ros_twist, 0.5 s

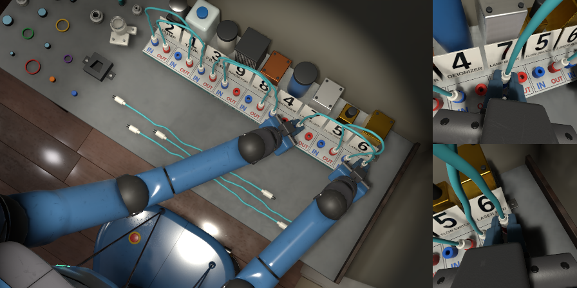R 625 -362 87, 71 -20 -68, -26 -96 0, 12. L 630 -154 88, 64 -34 -68, -46 -89 0, 12. Base. Camera 274 -115 1497, 14 9 -99, 52 -86 0

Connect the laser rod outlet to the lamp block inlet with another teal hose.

right_twist: {linear: {x: -0.002, y: 0.000, z: -0.054}, angular: {x: 0.02, y: 0.02, z: 0.00}}
right_gripper: {position: 0.000}
left_twist: {linear: {x: -0.003, y: 0.001, z: -0.052}, angular: {x: 0.01, y: 0.01, z: 0.00}}
left_gripper: {position: 0.000}
cmd_vel: {linear: {x: 0.000, y: 0.000}, angular: {z: 0.000}}
